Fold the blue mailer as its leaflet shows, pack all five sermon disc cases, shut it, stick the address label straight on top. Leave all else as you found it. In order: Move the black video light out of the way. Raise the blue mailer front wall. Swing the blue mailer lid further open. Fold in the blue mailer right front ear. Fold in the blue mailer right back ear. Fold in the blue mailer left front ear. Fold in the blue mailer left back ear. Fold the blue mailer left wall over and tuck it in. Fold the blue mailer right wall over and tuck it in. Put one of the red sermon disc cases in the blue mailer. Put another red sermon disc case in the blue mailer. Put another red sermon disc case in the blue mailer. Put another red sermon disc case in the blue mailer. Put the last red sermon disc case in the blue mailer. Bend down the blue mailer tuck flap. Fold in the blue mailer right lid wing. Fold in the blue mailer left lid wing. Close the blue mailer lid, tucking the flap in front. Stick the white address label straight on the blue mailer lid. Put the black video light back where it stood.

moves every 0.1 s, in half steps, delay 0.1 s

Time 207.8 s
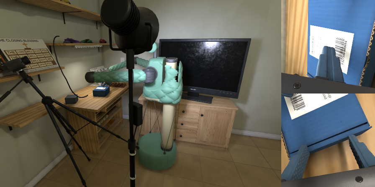C519 R374642752488585448403502525070e487563842 L377637725432570520568571480000e387575593

hold
L504512494
L506528494502500499500
L507530496
L508518497
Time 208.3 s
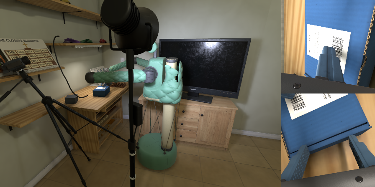C519 R374642752488585448403502525070e487563842 L377640724432571520568571480000e388577593

L509506497
L514504497e496502506
L516504497
L516500497
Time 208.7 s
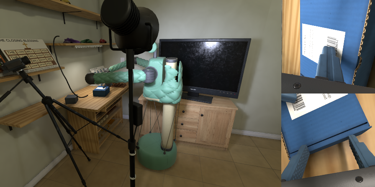C519 R374642752488585448403502525070e487564842 L378642724431570520567571481000e387578593

L515480499
L514462497
L508464497
hold
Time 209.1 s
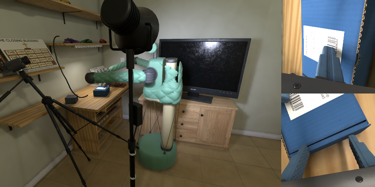C519 R374642752488585448403502525070e487564842 L381639724432570520568571481000e387576593

hold
L499498498
R501504497 L502494493499500498528
R501484497 L506478462498500494500
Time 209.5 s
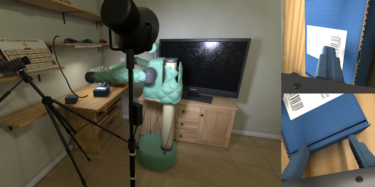C519 R374642752488585448403502526070e487564842 L381637724432571520568571481000e388576593

R506458498503500503514 L514458428496500489540e511474433
R530436509510504505500 L518448410495500485540e517468417
R560428522519506506527 L522446408495500485540e520468415
R576430534523508507500 L522448408495498485540
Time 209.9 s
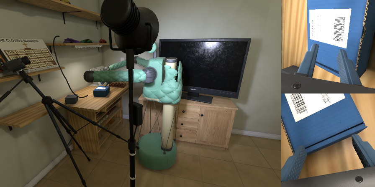C519 R376636753486586451404500527084e490559843 L382630712437576518573565479042e390570580

R575430536523508505513 L519448411495500485540
R573430535523508505500 L515448411495500485528
R566438529520506504500e553462514 L515456417495500485500
R544458519513504502500 L509470444
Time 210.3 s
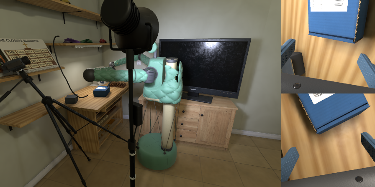C519 R391622760479592466405490531110e506549849 L387620694446582516579557477110e396564561

L506488479
R501500502502500499500
R498500501 L498500501
hold
